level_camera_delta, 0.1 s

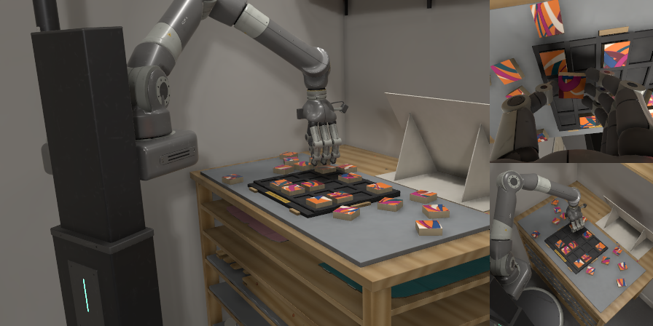R 206 392 1608, 1 100 -3, 27 -3 -96, 46, tips 0 -35 176, 30 34 178, 0 34 178, -30 33 178. Base. Camera 482, -2 24 97, 100 6 0

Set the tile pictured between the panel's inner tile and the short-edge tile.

R498500454499538500485t500505499i500499500m500495499r500498499 B500500500
